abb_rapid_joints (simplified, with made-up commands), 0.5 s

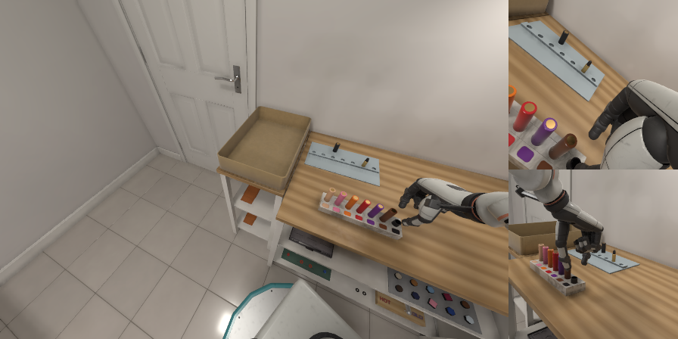R joints 3 -10 125 22 41 -62, 537 61 95, 2 1 -100, 89 45 2, 24, tips 22 34 177, 22 98 178, 9 61 104, -14 57 91, -31 56 83. Torso joints 347. Base. Camera -5 213 611, 46 48 -75, 72 -70 0
MoveAbsJ [3.2,-10.2,125.3,21.6,40.7,-61.9], v10, fine, tool0;
g_MoveTo 24.2;
Set_thumb [21.8,34.4,176.7];
Set_index [21.5,98.3,178.3];
Set_middle [9.3,61.5,103.9];
Set_ring [-13.9,57.4,90.6];
Set_little [-31.0,56.2,83.3];
Set_torso [347.3];
Set_base [0.0,0.0,0.0];

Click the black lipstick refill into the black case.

MoveAbsJ [-5.9,0.3,111.2,11.6,40.5,-45.5], v200, fine, tool0;
Set_thumb [21.9,34.4,176.7];
Set_index [21.9,97.9,178.2];
Set_middle [9.3,61.3,105.0];
Set_ring [-13.9,57.4,93.6];
Set_little [-30.0,55.2,84.3];
Set_base [0.0,-0.1,0.0];
